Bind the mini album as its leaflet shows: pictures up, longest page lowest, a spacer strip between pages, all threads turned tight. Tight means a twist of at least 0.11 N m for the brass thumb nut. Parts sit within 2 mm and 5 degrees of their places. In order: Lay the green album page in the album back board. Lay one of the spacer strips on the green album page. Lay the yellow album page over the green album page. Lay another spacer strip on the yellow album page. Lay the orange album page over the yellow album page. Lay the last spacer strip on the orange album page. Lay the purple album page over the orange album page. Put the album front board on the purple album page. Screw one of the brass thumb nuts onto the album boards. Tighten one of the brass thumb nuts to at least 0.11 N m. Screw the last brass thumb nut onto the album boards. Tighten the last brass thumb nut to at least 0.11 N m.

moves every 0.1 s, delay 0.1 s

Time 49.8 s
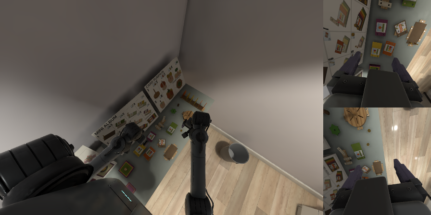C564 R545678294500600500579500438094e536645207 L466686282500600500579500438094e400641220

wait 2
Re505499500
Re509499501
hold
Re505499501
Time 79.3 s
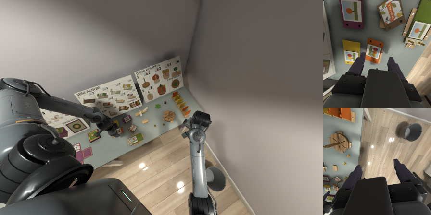C565 R549675291500600500578500438094e543642205 L413717302500600500546499411066e374581301

L460508527
L470506521
L480504513
L490502506
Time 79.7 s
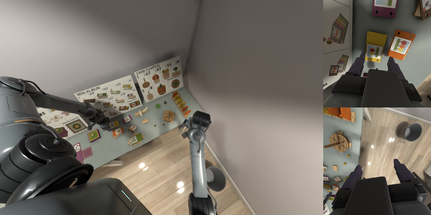C565 R549675291500600500578500438094e543642205 L396720314501600500546499411066e373579301

hold
hold
hold
L499504498
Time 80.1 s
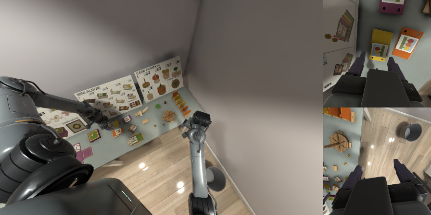C565 R549675291500600500578500438094e543642205 L393721315500600500546499411066e373579301

L499508496
L499510496
L500511498
L500510499
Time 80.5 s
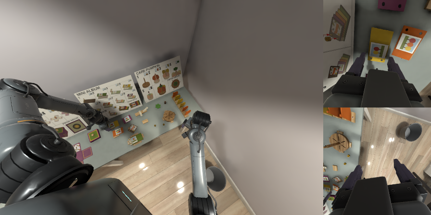C565 R549675291500600500578500438094e543642205 L393724314500600500546499411066e374582301

L500508499
hold
hold
L500500500500500500478
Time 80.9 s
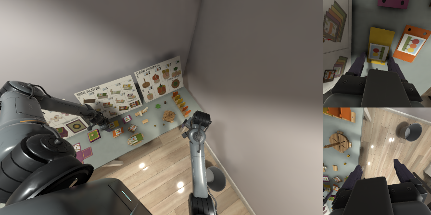C565 R549675291500600500578500438094e543642205 L393727314500600500546500411066e374585301

hold
hold
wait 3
L500499500
L500495500
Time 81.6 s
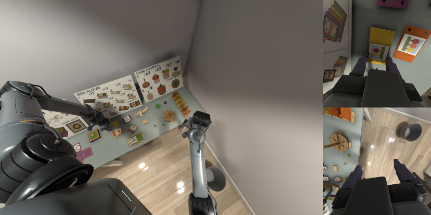C565 R549675291500600500578500438094e543642205 L393727314500600500546499411055e374585301

L500491501
L500489501
L500489500
hold
